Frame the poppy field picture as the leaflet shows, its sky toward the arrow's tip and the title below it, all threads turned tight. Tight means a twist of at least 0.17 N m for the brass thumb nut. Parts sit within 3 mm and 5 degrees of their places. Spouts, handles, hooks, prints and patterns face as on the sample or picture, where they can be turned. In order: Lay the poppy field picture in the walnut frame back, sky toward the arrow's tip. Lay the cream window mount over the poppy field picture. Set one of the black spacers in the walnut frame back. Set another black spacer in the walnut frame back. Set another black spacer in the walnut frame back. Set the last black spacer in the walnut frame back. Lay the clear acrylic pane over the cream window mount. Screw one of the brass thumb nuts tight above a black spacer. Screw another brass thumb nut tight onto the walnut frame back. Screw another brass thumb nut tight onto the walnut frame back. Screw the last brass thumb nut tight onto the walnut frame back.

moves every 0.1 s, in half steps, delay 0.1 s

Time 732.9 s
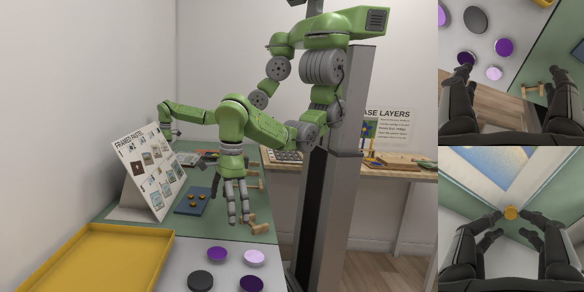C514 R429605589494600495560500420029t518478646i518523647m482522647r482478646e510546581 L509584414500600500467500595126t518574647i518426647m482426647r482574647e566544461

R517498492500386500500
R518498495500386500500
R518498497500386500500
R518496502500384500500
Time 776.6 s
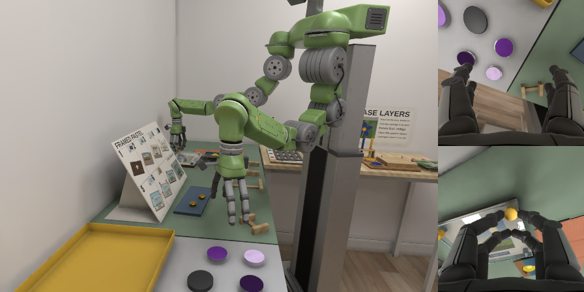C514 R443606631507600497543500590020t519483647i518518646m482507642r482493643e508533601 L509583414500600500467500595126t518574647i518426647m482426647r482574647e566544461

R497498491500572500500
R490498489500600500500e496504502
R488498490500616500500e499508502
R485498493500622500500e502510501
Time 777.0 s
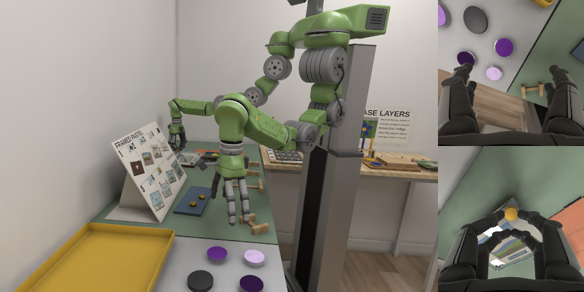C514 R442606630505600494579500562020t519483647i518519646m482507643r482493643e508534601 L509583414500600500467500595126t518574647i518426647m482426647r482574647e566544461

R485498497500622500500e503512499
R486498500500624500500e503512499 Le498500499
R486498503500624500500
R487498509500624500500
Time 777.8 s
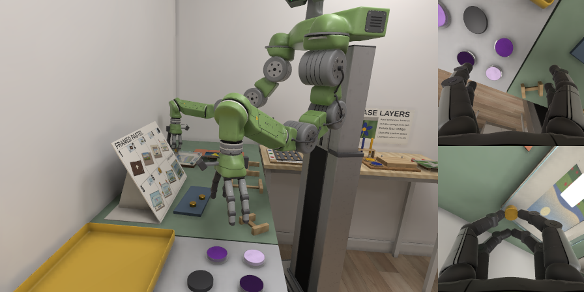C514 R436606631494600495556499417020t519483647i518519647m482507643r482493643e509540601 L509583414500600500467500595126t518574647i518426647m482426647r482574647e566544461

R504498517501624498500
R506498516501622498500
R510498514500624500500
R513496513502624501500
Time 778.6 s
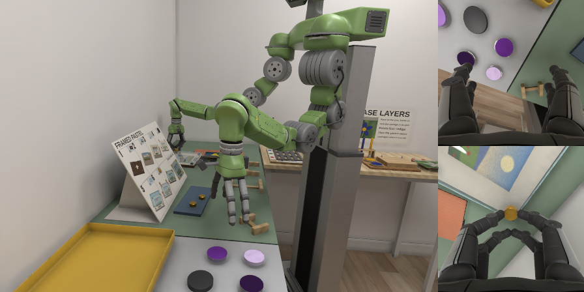C514 R438606637498600507405500470020t519483647i518518647m482507643r482493643e510543600 L509583414500600500467500595126t518574647i518426647m482426647r482574647e566544461

R518498495500618500500
R516498494500608500500
R512496493500586500500t500505498i500493498m500499499r500501499
R508496495500552500500t500501500i500500501m500499500r500501500
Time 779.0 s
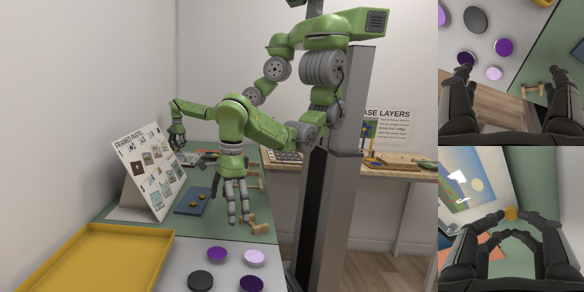C514 R442606637504600506414500551020t519483647i518518647m482507643r482493643e510543600 L509583414500600500467500595126t518574647i518426647m482426647r482574647e566544461

R504496498500524500500t500499500i500501500m500501500r500499500
Rt500499500i500502500m500502500r500498500
Rt500498499i500502499m500503500r500497500
Rt500498499i500503499m500503500r500497500
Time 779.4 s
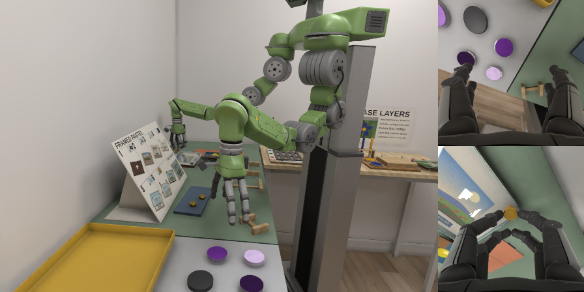C514 R442605636505600505429500570023t518481647i518520647m482507643r482492644e509543600 L509583414500600500467500595126t518574647i518426647m482426647r482574647e566544461

Rt500496500i500503500m500510502r500490502
Rt500498500i500501500m500511502r500489502
Rm500510502r500490502
R503498499500486500500m500506502
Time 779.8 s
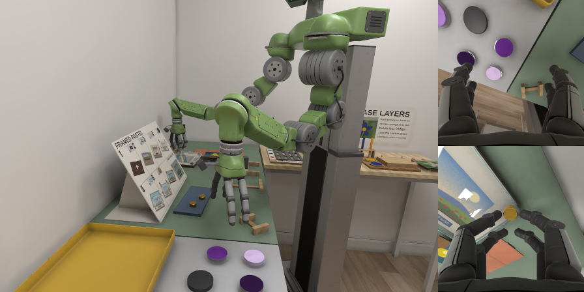C514 R442605636505600505429500570030t518477647i518523647m482516645r482484645e509543600 L509583414500600500467500595126t518574647i518426647m482426647r482574647e566544461

R499498502500462500500r500497501
R495498504500434500500m500502501r500498501
R490498505500408500500
R488498504500392500500
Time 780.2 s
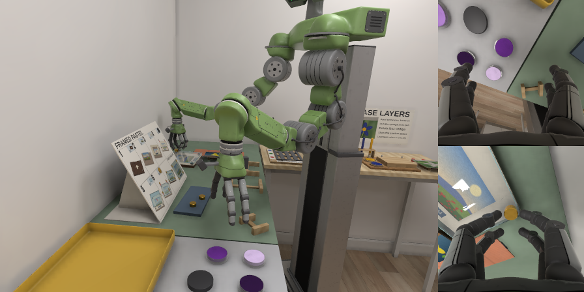C514 R442605637504600506413500550029t518477647i518522647m482522646r482478646e509543600 L509583414500600500467500595126t518574647i518426647m482426647r482574647e566544461

R484498502502386501500
R485498497502384501500
R487498494500384500500
R489498491500384500500
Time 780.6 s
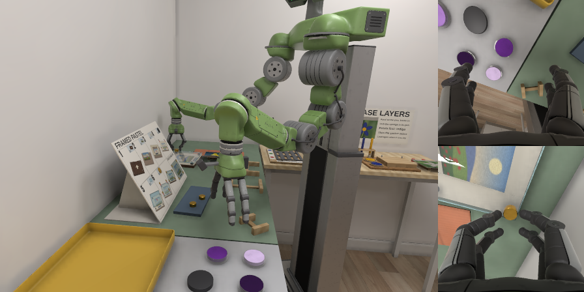C514 R438606637498600508404500473029t518477647i518522647m482522647r482478647e510543600 L509583414500600500467500595126t518574647i518426647m482426647r482574647e566544461

R490496489499384502500
R493498486500386500500
R494496487500386500500
R496498483500384500500
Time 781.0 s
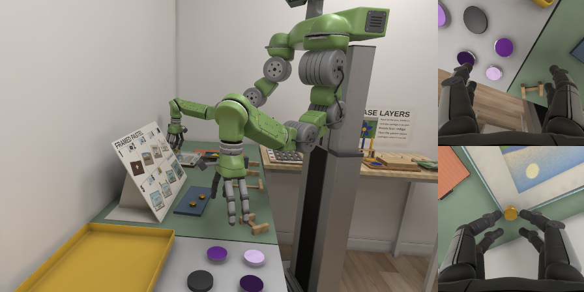C514 R436605635493600504454500411029t518477647i518522647m482522647r482478647e510542600 L509583414500600500467500595126t518574647i518426647m482426647r482574647e566544461

R501496484499384502500
R505498482500386500500
R509498482500384500500
R513498484500384500500
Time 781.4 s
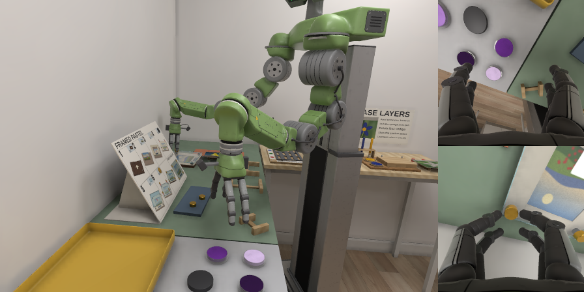C514 R435605632493600497533500406029t518477647i518522647m482522647r482478647e510541600 L509583414500600500467500595126t518574647i518426647m482426647r482574647e566544461

R515498488500386500500
R515496491500386500500
R516496494500386500500
R518498495500384500500
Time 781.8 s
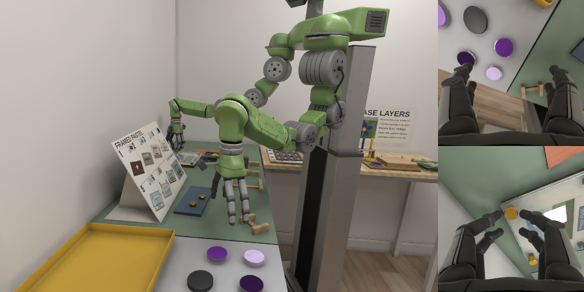C514 R438605629497600493592500460029t518477647i518522647m482522647r482478647e509538600 L509583414500600500467500595126t518574647i518426647m482426647r482574647e566544461

R519498500499384502500
R519496503499384502500
R517498506500386500500
R515498507500390500500e493476500
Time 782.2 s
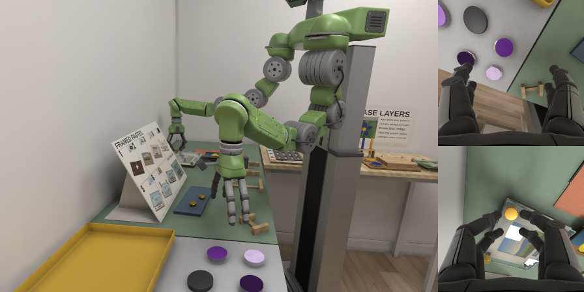C514 R441605629503600493592500540029t518477647i518522647m482522647r482478647e509536601 L509583414500600500467500595126t518574647i518426647m482426647r482574647e566544461

R511496509500398500500e493476500
R508496510500422500500e494482501
R507500504500452500500
R503498502500478500500
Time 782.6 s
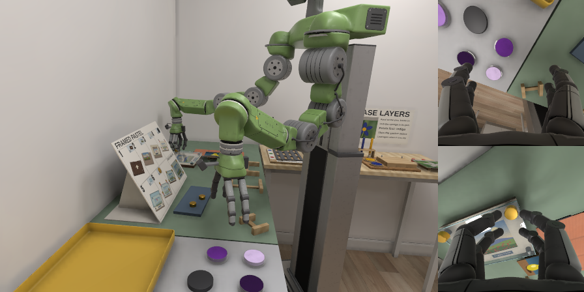C514 R443605631507600497544500590029t518477647i518522647m482522647r482478647e508532601 L509584414500600500467500595126t518574647i518426647m482426647r482574647e566544461

hold
hold
hold
Rt500505500i500495500m500495500r500505500
hold
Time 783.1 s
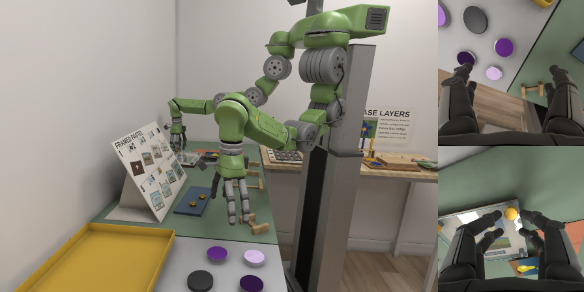C514 R443605632508600497535500594029t518477647i518522647m482522647r482478647e508531601 L509583414500600500467500595126t518574647i518426647m482426647r482574647e566544461

Rt500505500i500495500m500495500r500505500
Ri500499500m500498500r500502500
Rt500509496i500486495m500487495r500513495
Rt500518492i500474488m500476488r500524488
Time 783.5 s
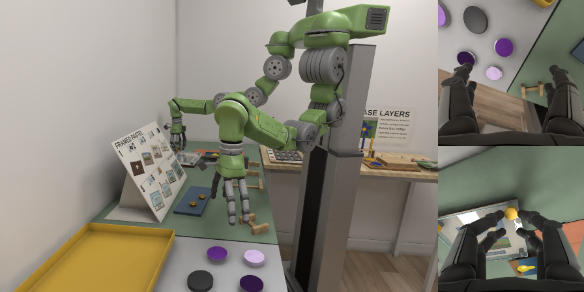C514 R443605632507600497535500594022t518482647i518519647m482517647r482483647e508531601 L509583414500600500467500595126t518574647i518426647m482426647r482574647e566544461

Rt500521490i500469485m500473486r500527486
Rt500513494i500479490m500488494r500512494
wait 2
R504508498t500512494i500478489m500487493r500513493
R503512495500504500500t500513494i500477489m500486493r500514493
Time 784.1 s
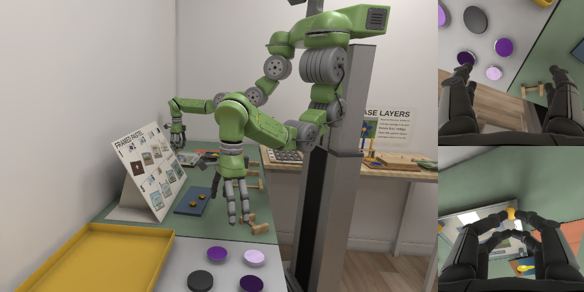C514 R443604632507600497535500594010t518488644i518514645m482505642r482494642e508531601 L509583414500600500467500595126t518574647i518426647m482426647r482574647e566544461

R502514494500526500500t500514493i500476488m500485492r500515492
R499516490498554499500t500515493i500475487m500484491r500516491
R496516488498586499500i500473486m500483491r500517491
R493516486497610498500t501516492i500472485m500482490r500518490
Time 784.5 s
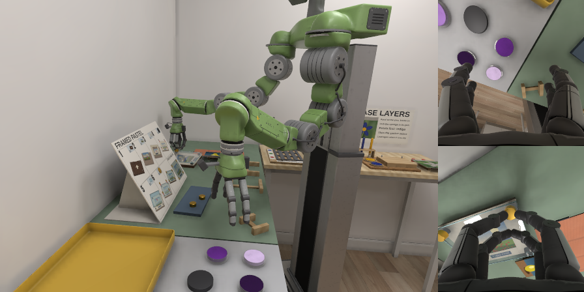C514 R443605631505600497552500586010t518488644i518514645m482505642r482495641e508532601 L509583414500600500467500595126t518574647i518426647m482426647r482574647e566544461

R489516488497620498500t501517491i500471484m500481489r500519489
R485516490497624498500t501518491i500470483m500480488r500520488
R483516494497624498500
R482516498497626498500
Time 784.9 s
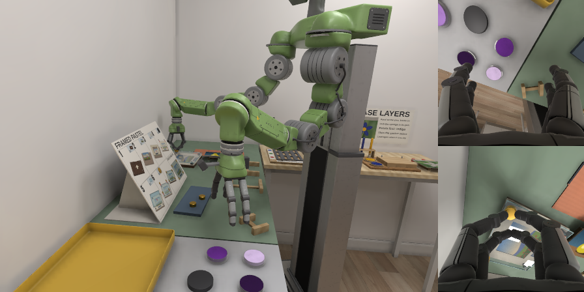C514 R440605629501600494598500522010t518489644i518514645m482505641r482495641e509536601 L509583414500600500467500595126t518574647i518426647m482426647r482574647e566544461

R484516502497624501500
R486516507497624501500
R486516510497624501500
R490516512497622501500
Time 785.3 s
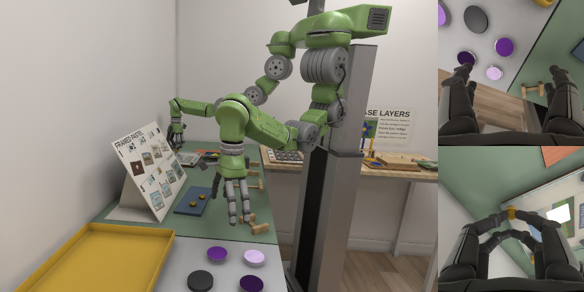C514 R437605630495600495579501438010t519489644i518515645m482505641r482495641e509538601 L509583414500600500467500595126t518574647i518426647m482426647r482574647e566544461

R493516515499622502500
R496516517499624502500
R501516517499624502500
R504516517499624502500
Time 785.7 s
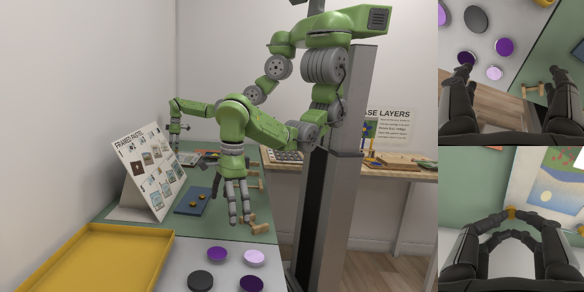C514 R435605633493600500503501400010t519489644i518514645m482505641r482495641e509540600 L510583414500600500467500595126t518574647i518426647m482426647r482574647e566544461

R508516517499624502500
R512516515500626500500
R515516514500626500500
R518516509500624500500
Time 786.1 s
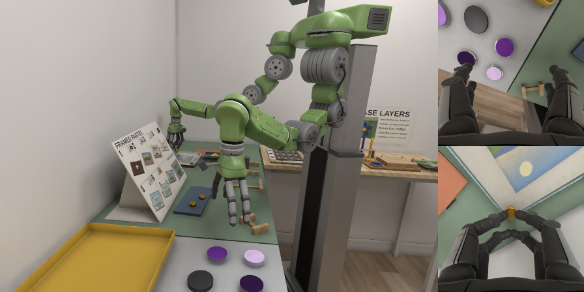C514 R437605636495600506425500433010t519488644i518514645m482505641r482495641e509540600 L509584414500600500467500595126t518574647i518426647m482426647r482574647e566544461

R517516506502616501500
R518516502502602501500
R513516501502570501500
R511516502500538500500
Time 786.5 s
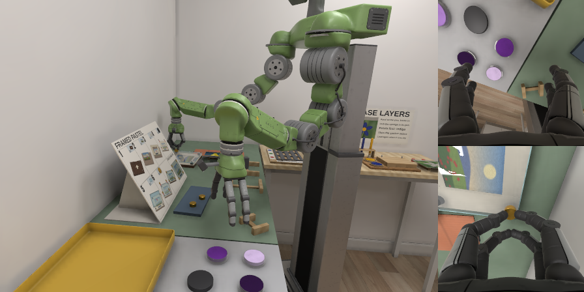C514 R439605637500600507400500507010t518488644i518514645m482505641r482495641e509541600 L509584414500600500467500595126t518574647i518426647m482426647r482574647e566544461

R506516502501516498500
R506516502
hold
hold
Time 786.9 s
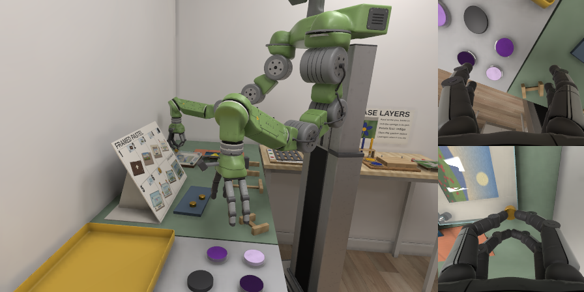C514 R440605637502600507403500524010t518488644i518514645m482505641r482495641e508540601 L509584414500600500467500595126t518574647i518426647m482426647r482574647e566544461

R508516503502514501500
R509516501502526501500
R510516499501536498500
R510516499501538498500
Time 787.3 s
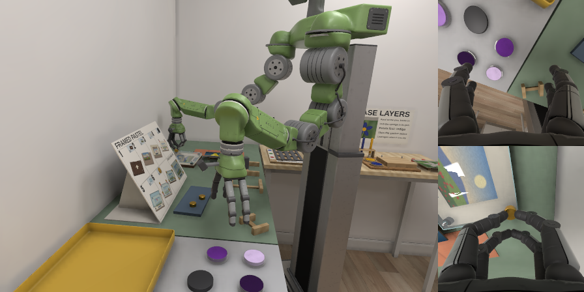C514 R440605637502600507406499534010t518488644i518514645m482505641r482495641e509541600 L509584414500600500467500595126t518574647i518426647m482426647r482574647e566544461

R510516499501530498500
R509516501501518498500
hold
hold
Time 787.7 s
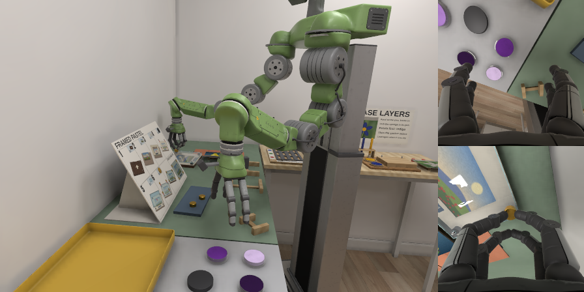C514 R441605637503600506413500549009t518488644i518514645m482505641r482495641e509541601 L509584414500600500467500595126t518574647i518426647m482426647r482574647e566544461

R506512502
R506506502t501513494i500478489m500487493r500513493
R506502502t501499500i500495498m500504502r500496502
R506500502t501490503i500507502m500516505r500484505
Rt501489503i500510502m500517505r500483505
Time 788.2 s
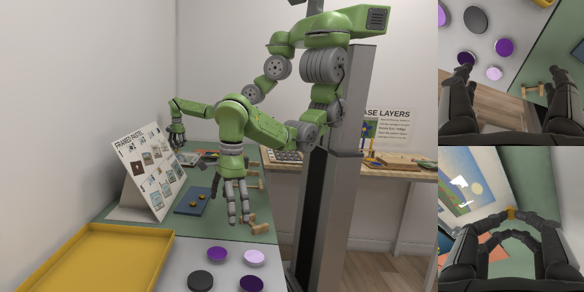C514 R441605637503600506413500549010t518488644i518513645m482506642r482494642e509541600 L509584414500600500467500595126t518574647i518426647m482426647r482574647e566544461

Rt500488503i500512502m500513503r500487503
Rt500493501i500506501
R501496498t500499500i500501500
Ri500499500
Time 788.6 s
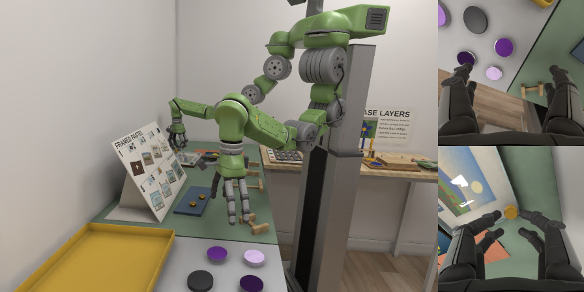C514 R442605637504600506413500550032t518476647i518523646m482522647r482478646e509542600 L509583414500600500467500595126t518574647i518426647m482426647r482574647e566544461

Rt500502500
R503488499
R504468498
R510454480500490500500t500498500i500502500m500502500r500498500
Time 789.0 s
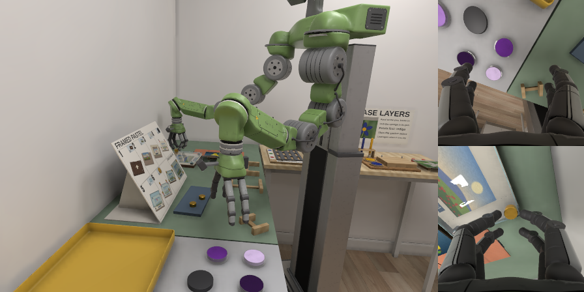C514 R441604637504600506413500550030t518477647i518523646m482522647r482478646e509541600 L509583414500600500467500595126t518574647i518426647m482426647r482574647e566544461

R523450453498470499500
R534460425497452498500
R542478406495440497500
R546494396495434497500
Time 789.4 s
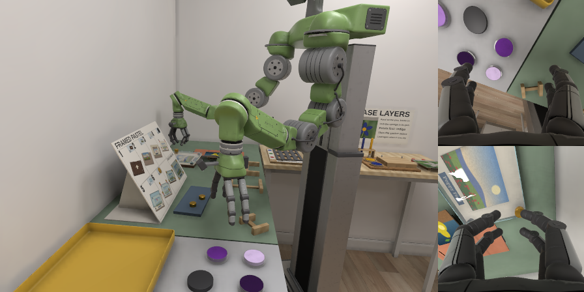C514 R444596631503600506408500538033t518475647i518524647m482524647r482476647e514545595 L509583414500600500467500595126t518574647i518426647m482426647r482574647e566544461

R547500394495434497500
R545500393493432496500
R545502393493432496500
R545502393495432497500
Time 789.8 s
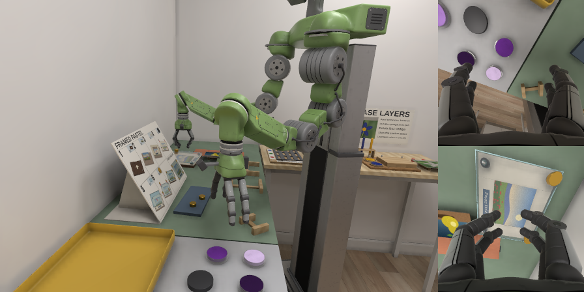C514 R454594607502600504401502487034t518475647i518525647m482524647r482476647e525552585 L509583414500600500467500595126t518574647i518426647m482426647r482574647e566544461

R547502394497432498500
R544500395494430498500
R542502394494430498500
R539502392496430500500
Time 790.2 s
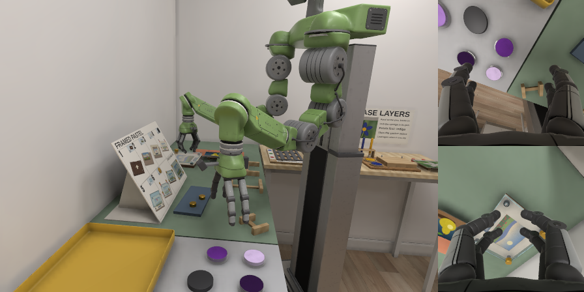C514 R463594586501600503418502443034t518475647i518525647m482524647r482476647e536555576 L509583414500600500467500595126t518574647i518426647m482426647r482574647e566544461

R536504392496432500500
R533504393496432500500
R532504392496432500500
R530504391496432500500
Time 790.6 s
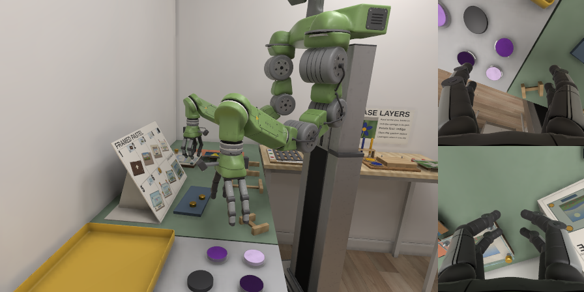C514 R470595564500600501455501411034t518475647i518525647m482524647r482476647e544556570 L509584414500600500467500595126t518574647i518426647m482426647r482574647e566544461

R529504392494434501500
R526504393496434502500
R523504391496432502500
R521504390496432502500
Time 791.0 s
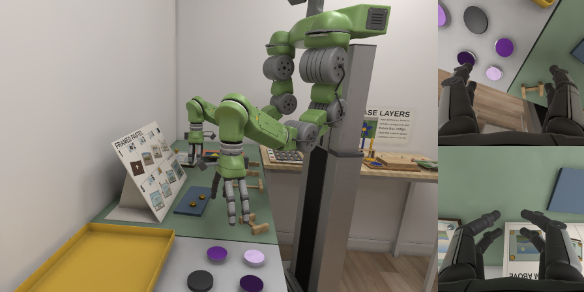C514 R476596541500600499502499400034t518475647i518525647m482524647r482476647e546556566 L509584414500600500467500595126t518574647i518426647m482426647r482574647e566544461

R520506392496434502500
R518506390495434504500
R518506390495432504500
R517506389495432504500
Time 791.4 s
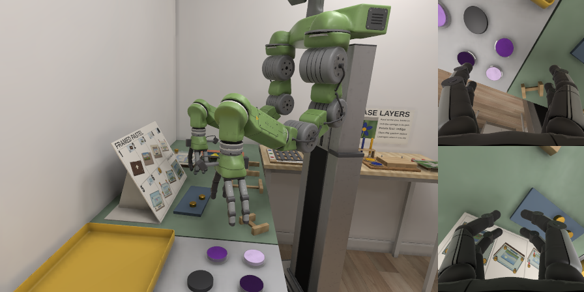C514 R480597518499600497548498412034t518475647i518525647m482524647r482476647e544555559 L509584414500600500467500595126t518574647i518426647m482426647r482574647e566544461

R515506391497434505500
R516504398497438505500
R514502409497444505500
R512502429497456505500
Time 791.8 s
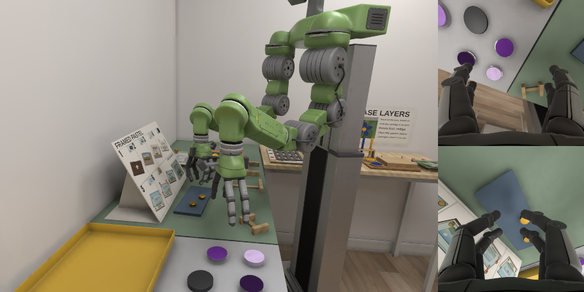C514 R484599495498600495583499445034t518475647i518525647m482524647r482476647e541553549 L509584414500600500467500595126t518574647i518426647m482426647r482574647e566544461

R508502455496472502500
R505500477496484502500
R501498491
R501500498499498502500
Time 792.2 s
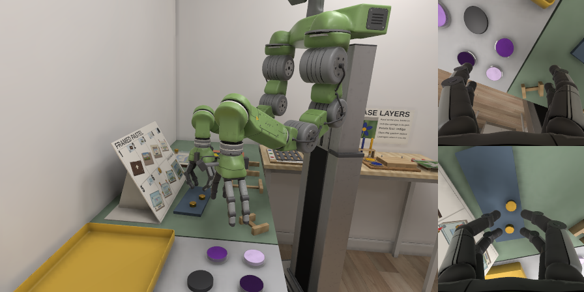C514 R486599484498600493594500466034t518475647i518525647m482524647r482476647e539552543 L509584414500600500467500595126t518574647i518426647m482426647r482574647e566544461

hold
hold
R502498501500500500500
hold
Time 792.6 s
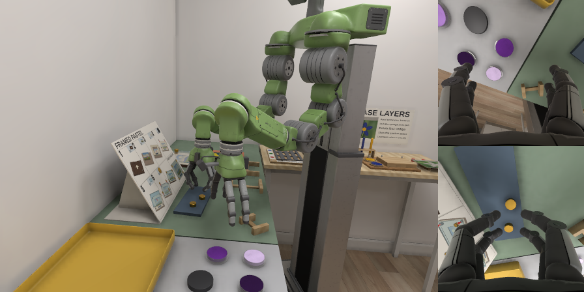C514 R486600483497600493594500467034t518475647i518525647m482524647r482476647e539552543 L509584414500600500467500595126t518574647i518426647m482426647r482574647e566544461

hold
R501498503
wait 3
R502516504
R502534504
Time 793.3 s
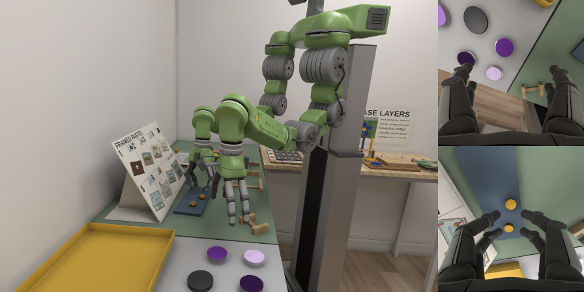C514 R486600483497600493594500467034t518475647i518525647m482524647r482476647e539552543 L509584414500600500467500595126t518574647i518426647m482426647r482574647e566544461

R502542504
R501536503
R501530503
R501522503
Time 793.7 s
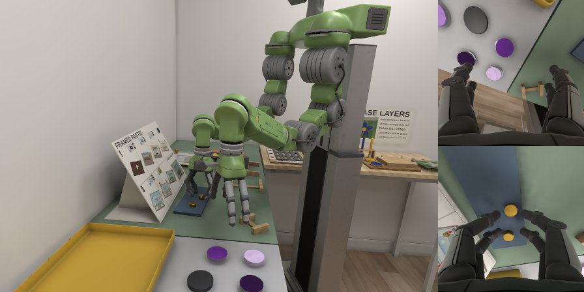C514 R486608483498600493594500467034t518475647i518525647m482524647r482476647e540554543 L509584414500600500467500595126t518574647i518426647m482426647r482574647e566544461

R502514501
R502508501
hold
hold
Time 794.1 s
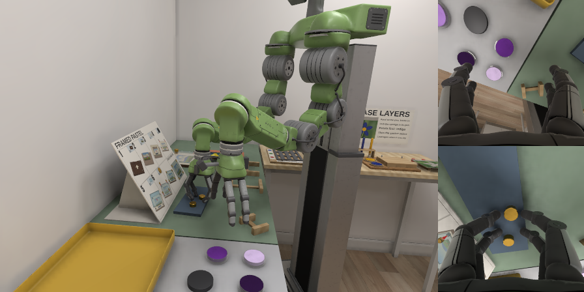C514 R486611483497600493594500467034t518475647i518525647m482524647r482476647e540555544 L509584414500600500467500595126t518574647i518426647m482426647r482574647e566544461

Rt500503500i500497500m500497500r500503500
Rt500505500i500495500m500495500r500505500
Rt500505500m500495500
Rt500505500i500495500m500495500r500505500
Rt500505500i500495500m500495500r500505500
Rt500502500i500498500
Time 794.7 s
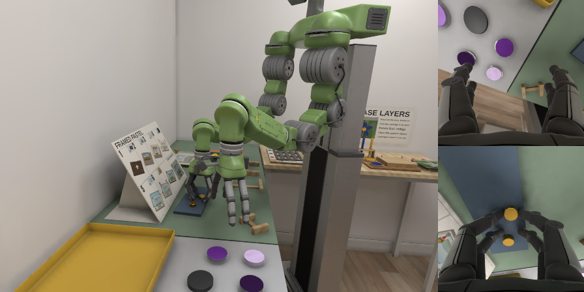C514 R485611483497600493594500467024t518481647i518520647m482519647r482481647e540555544 L509584414500600500467500595126t518574647i518426647m482426647r482574647e566544461

Rt500504498i500494498m500495498r500505498
Rt500508496i500487495m500490496r500510496
Rt500512495i500483493m500486494r500513494
hold
